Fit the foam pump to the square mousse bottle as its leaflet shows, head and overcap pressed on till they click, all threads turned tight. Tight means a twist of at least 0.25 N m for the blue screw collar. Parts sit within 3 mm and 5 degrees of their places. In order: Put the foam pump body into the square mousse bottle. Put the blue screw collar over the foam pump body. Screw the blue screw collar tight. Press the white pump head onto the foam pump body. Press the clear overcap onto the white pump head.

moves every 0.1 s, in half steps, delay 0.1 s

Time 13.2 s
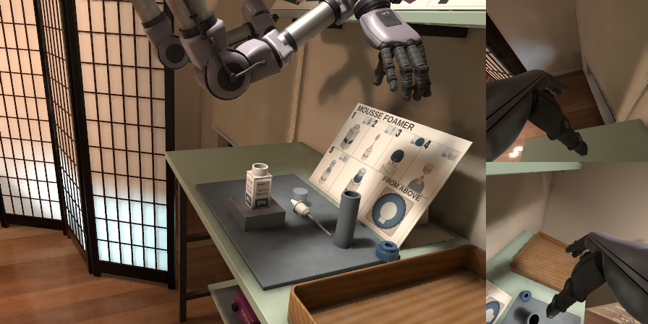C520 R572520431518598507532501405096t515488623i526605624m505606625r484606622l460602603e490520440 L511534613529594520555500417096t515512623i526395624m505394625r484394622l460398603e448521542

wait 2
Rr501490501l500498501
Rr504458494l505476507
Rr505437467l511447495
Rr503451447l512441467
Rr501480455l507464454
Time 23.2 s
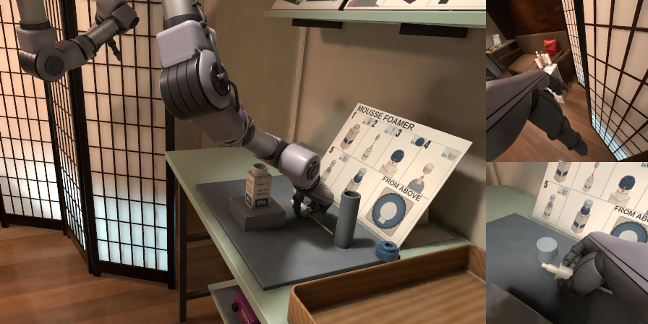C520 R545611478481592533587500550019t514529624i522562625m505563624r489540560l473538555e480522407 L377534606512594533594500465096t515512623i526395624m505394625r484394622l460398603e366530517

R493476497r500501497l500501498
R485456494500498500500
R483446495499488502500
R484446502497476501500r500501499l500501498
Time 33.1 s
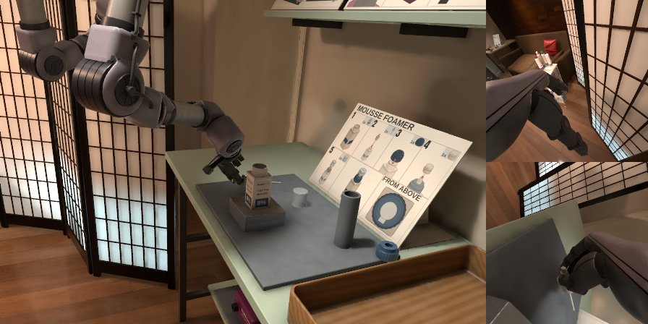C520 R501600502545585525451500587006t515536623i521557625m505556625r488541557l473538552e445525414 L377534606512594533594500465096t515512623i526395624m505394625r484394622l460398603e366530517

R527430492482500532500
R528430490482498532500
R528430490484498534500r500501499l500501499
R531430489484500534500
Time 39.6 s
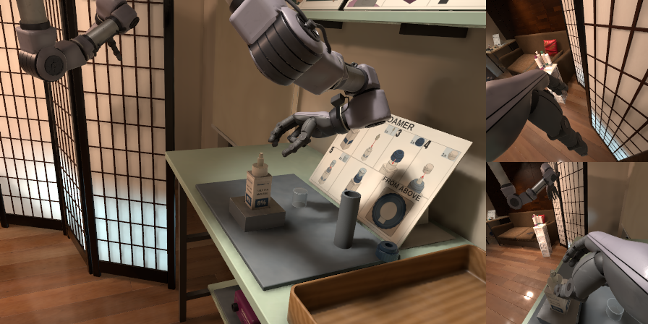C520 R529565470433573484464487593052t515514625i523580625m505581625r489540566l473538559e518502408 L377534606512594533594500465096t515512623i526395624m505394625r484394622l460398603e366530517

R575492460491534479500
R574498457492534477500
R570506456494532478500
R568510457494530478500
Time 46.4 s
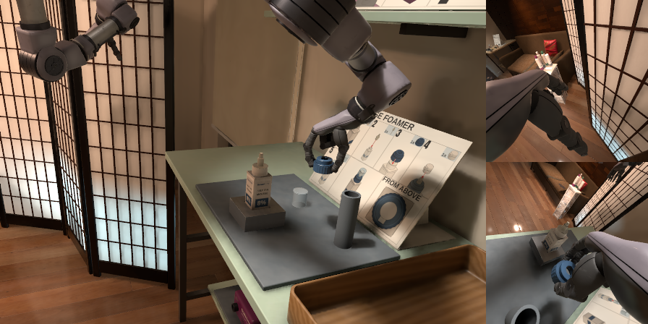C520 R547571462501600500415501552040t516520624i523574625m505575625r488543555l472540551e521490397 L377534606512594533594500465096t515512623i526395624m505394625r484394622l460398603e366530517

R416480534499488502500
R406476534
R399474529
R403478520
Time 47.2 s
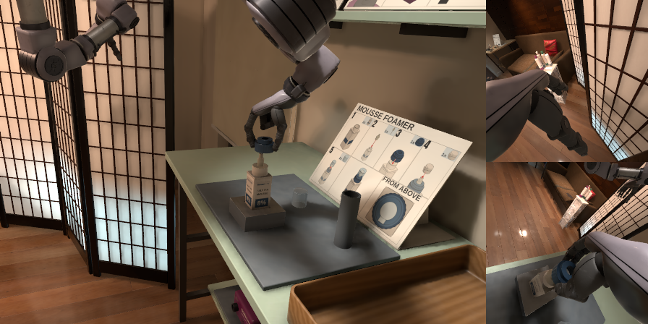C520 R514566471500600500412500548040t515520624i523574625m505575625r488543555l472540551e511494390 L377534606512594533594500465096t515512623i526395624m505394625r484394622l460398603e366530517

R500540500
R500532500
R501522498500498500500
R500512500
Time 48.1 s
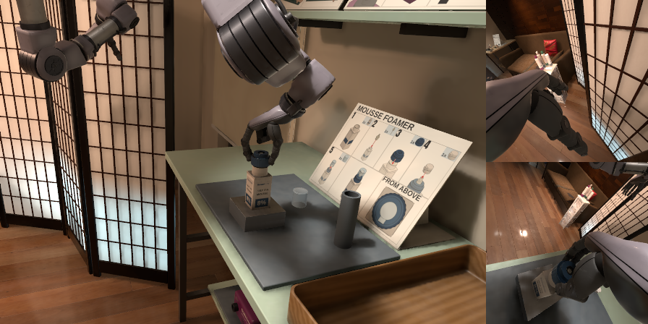C520 R514574471500600500412500547040t515520624i523574625m505575625r488543555l472540551e504503393 L377534606512594533594500465096t515512623i526395624m505394625r484394622l460398603e366530517

R499502497500504500500
R499504497500516500500
R499504497502524501500
R500502500502504501500
R500504500500480500500
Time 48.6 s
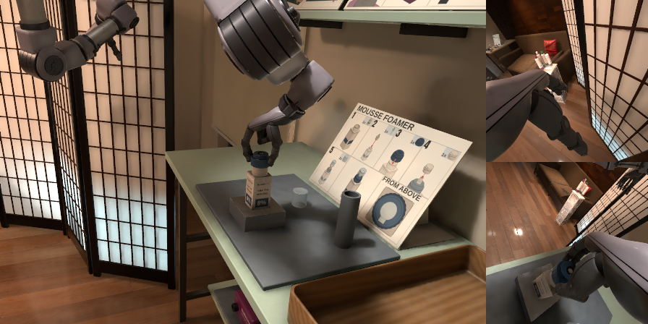C520 R514575470499600500417499556040t515520624i523574625m505575625r488543555l472540551e504500391 L377534606512594533594500465096t515512623i526395624m505394625r484394622l460398603e366530517

R501504503500466500500
R500504500500462500500
R500506500500460500500
R499508502498462499500
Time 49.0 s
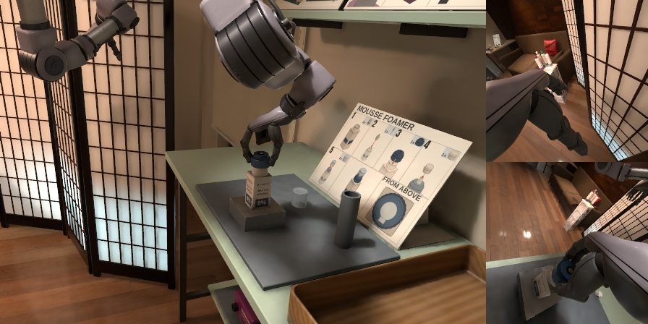C520 R514575471500600501406499534040t515520624i523574625m505575625r488543555l472540551e502508397 L378534606512594533594500465096t515512623i526395624m505394625r484394622l460398603e366530517

R499508502498462499500
R499508502498462499500
R500512500498462499500
R500512500497464501500
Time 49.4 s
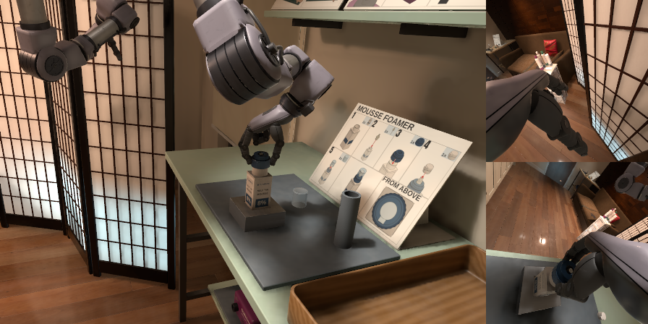C520 R514575471500600501401500511040t515520624i523574625m505575625r488543555l472540551e499514404 L378534606512594533594500465096t515512623i526395624m505394625r484394622l460398603e366530517

R500512500497476501500
hold
R498510499
hold
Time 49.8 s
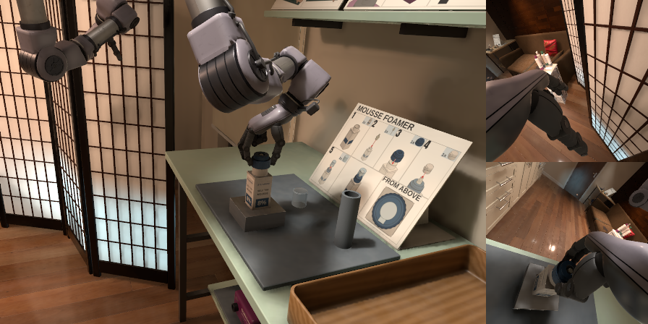C520 R514576471500600500400500493040t515520624i523574625m505575625r488543555l472540551e495518410 L378534606512594533594500465096t515512623i526395624m505394625r484394622l460398603e366530517

R498508499500502500500
R498502499500514500500
R499494497500528500500
R501486498500536500500
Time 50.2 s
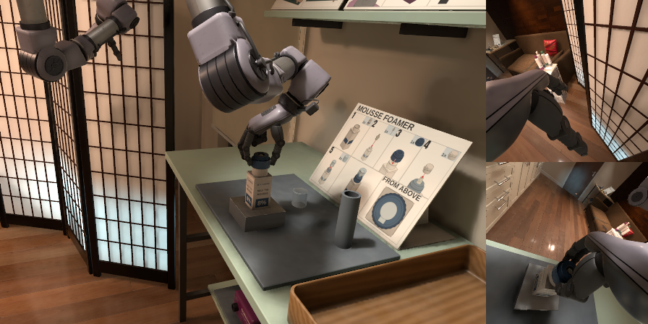C520 R514575471500600500400500500040t515520624i523574625m505575625r488543555l472540551e497516407 L377534606512594533594500465096t515512623i526395624m505394625r484394622l460398603e366530517

R500482500500542500500
R499488502500556500500
R498496499502564501500
R499502497502544501500
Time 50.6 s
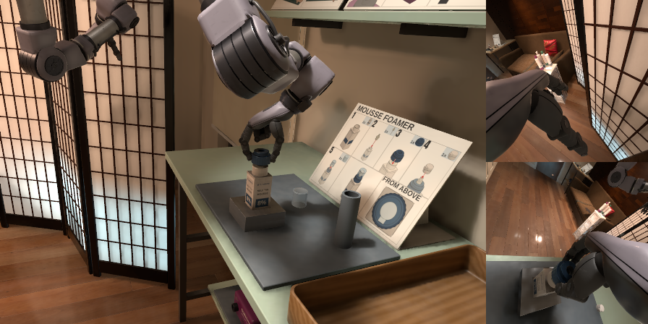C520 R514573471500600499406501535040t515520624i523574625m505575625r488543555l472540551e504504395 L377534606512594533594500465096t515512623i526395624m505394625r484394622l460398603e366530517

R500504500
R498504504
R500504500
R501504498
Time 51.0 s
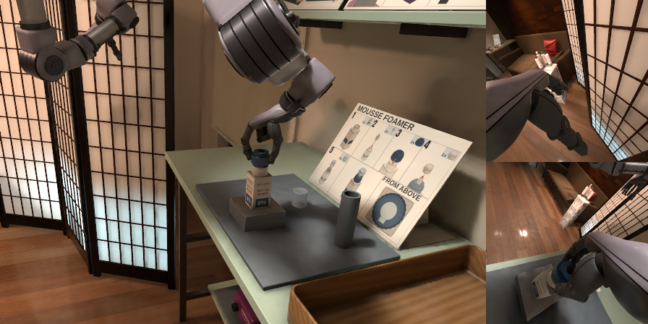C520 R514574471500600500412500547040t515520624i523574625m505575625r488543555l472540551e504503393 L377534606512594533594500465096t515512623i526395624m505394625r484394622l460398603e366530517

hold
hold
hold
R500502500
R500502500501504503500
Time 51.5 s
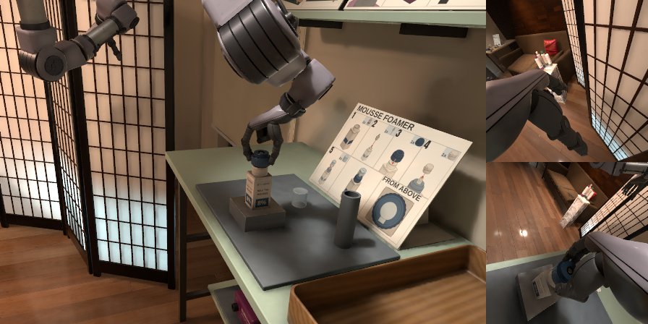C520 R514574471500600500412500547040t515520624i523574625m505575625r488543555l472540551e504503393 L377534606512594533594500465096t515512623i526395624m505394625r484394622l460398603e366530517

R498504499501516503500
R501504498500524500500
R500504500500506500500
R500504500500478500500
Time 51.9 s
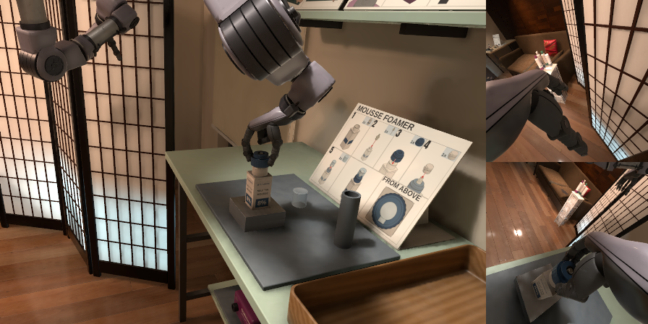C520 R514575471499600500417499556040t515520624i523574625m505575625r488543555l472540551e504501391 L377534606512594533594500465096t515512623i526395624m505394625r484394622l460398603e366530517

R499504502500464500500
R500504500500462500500
R500506500500462500500t505534489
R499506502500460500500
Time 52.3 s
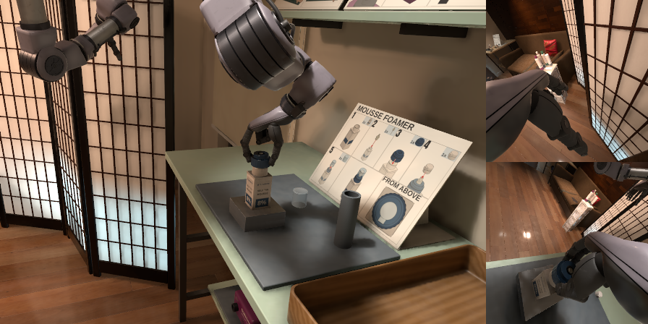C520 R514575471499600500406499535040t515520624i523574625m505575625r488543555l472540551e501508398 L377534606512594533594500465096t515512623i526395624m505394625r484394622l460398603e366530517

R501504503498460499500
R502504501498462499500
R500504500499462497500
R500504500498466499500
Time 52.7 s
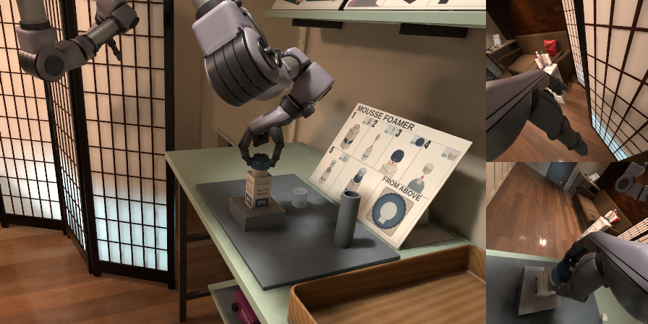C520 R514576471499600500400499507040t516520624i523574625m505575625r488543555l472540551e497516407 L377534606512594533594500465096t515512623i526395624m505394625r484394622l460398603e366530517

R499504502500478500500
hold
hold
R500500500498500499500
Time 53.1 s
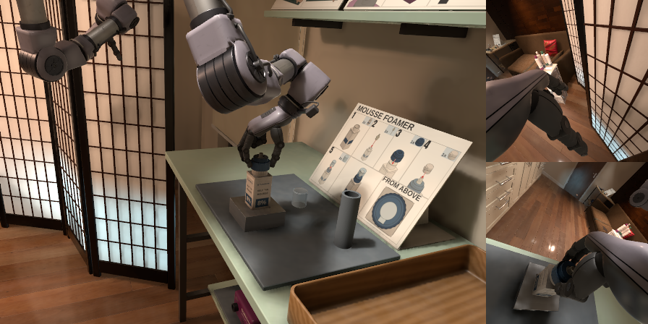C520 R514577471499600500400499494040t516520624i523574625m505575625r488543555l472540551e495519411 L377534606512594533594500465096t515512623i526395624m505394625r484394622l460398603e366530517

hold
hold
R500502500500494500500
R500506500500490500500
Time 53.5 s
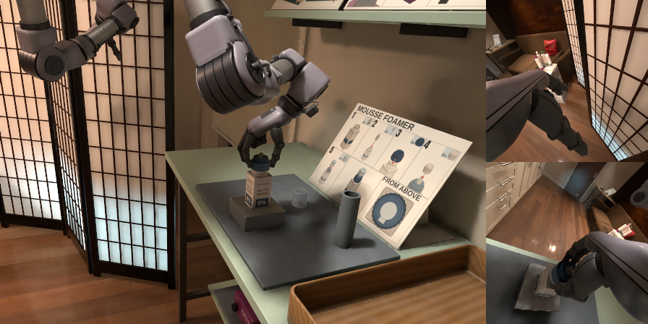C520 R514577471500600500400500493040t516520624i523574625m505575625r488543555l472540551e495519411 L377534606512594533594500465096t515512623i526395624m505394625r484394622l460398603e366530517

R499508502500492500500
R502508501500502500500
R502504501501528498500
R501504498501558498500
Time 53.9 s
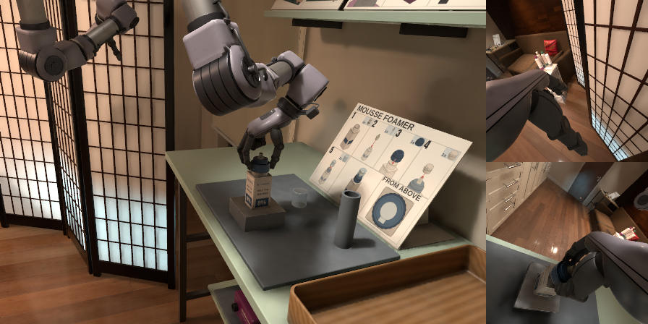C520 R514578471500600500401500490040t516520624i523574625m505575625r488543555l472540551e493520413 L377534606512594533594500465096t515512623i526395624m505394625r484394622l460398603e366530517

R500504496501584498500t503534489
R499504497500598500500
R499504497500604500500
R499504497503606499500
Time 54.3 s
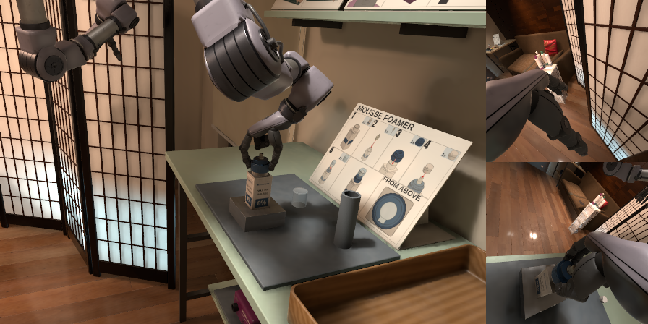C520 R514578471500600499414501551040t515520624i523574625m505575625r488543555l472540551e500505392 L377534606512594533594500465096t515512623i526395624m505394625r484394622l460398603e366530517

R499504497503606499500
R498504499501606498500
R498504499501604498500
R496502498501602498500
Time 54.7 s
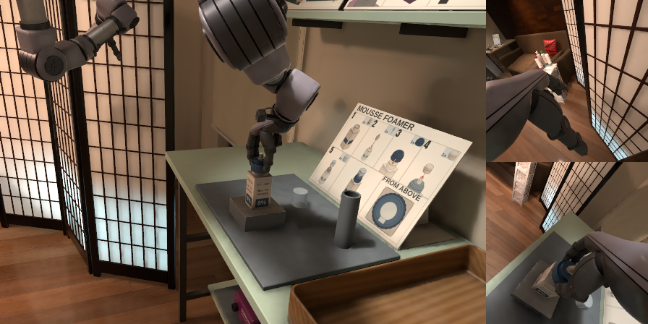C520 R514578471500600499473501596040t515520624i523574625m505575625r488543555l472540551e491498380 L377534606513594533594500465096t515512623i526395624m505394625r484394622l460398603e366530517

R496502498501604498500
R497504501501604498500
R497504501499606497500
R497502501499608497500
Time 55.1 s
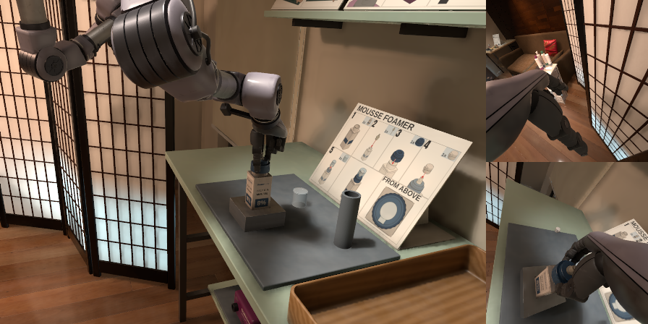C520 R514578471499600500537500593040t515520624i523574625m505575625r488543555l472540551e467507381 L377534606512594533594500465096t515512623i526395624m505394625r484394622l460398603e366530517

R497502501499604497500
R499502502498604499500
R499502502498604499500
R499502502498602499500
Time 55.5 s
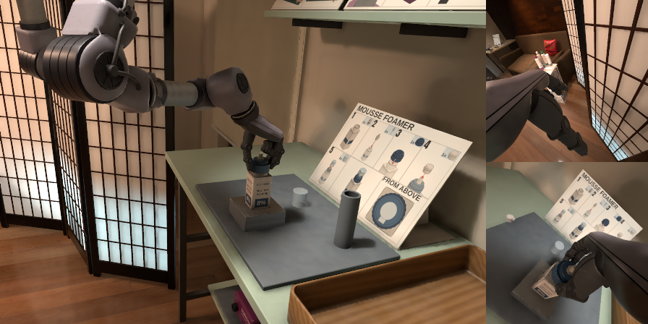C520 R514578472499600501591500541040t514520624i523574625m505575625r488543555l472540551e440517400 L377534606512594533594500465096t515512623i526395624m505394625r484394622l460398603e366530517

R500502500498592499500
R500502500498576499500t503526493i499486497m500486496
R499502502500546500500t501509499i500495499m500495499
R499500502499520502500t500499500i500501500m500501500
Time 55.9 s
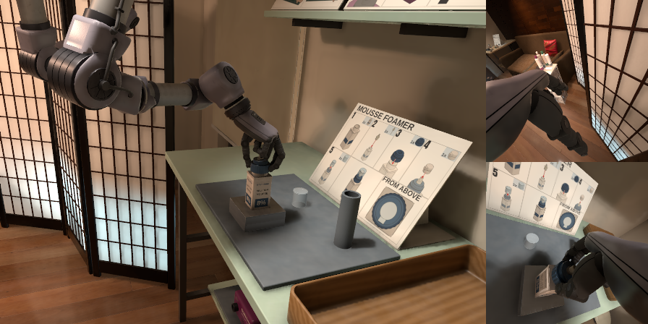C520 R514578472500600501596500472040t514519624i523574625m505575625r488543555l472540551e433524420 L377534606512594533594500465096t515512623i526395624m505394625r484394622l460398603e366530517

hold
R498502499i500501500m500501500
Rt501500500i500501500
Rt501498500i500503500m500502500
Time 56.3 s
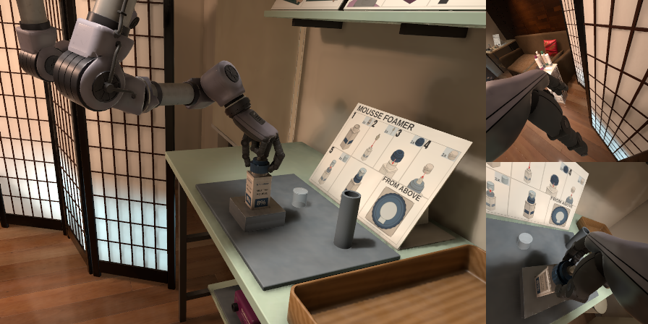C520 R514579472500600500595500468045t514517624i523576625m505577625r488543555l472540551e433524421 L377534606512594533594500465096t515512623i526395624m505394625r484394622l460398603e366530517

Rt501492500i501507500m500506500r500499503l500499502
Rt500494500m500507500r500497506l501498505
Rt500497500i500503500m500503500r500497507l501498506
Rt500501500i500499500m500499500r500499506l500499505
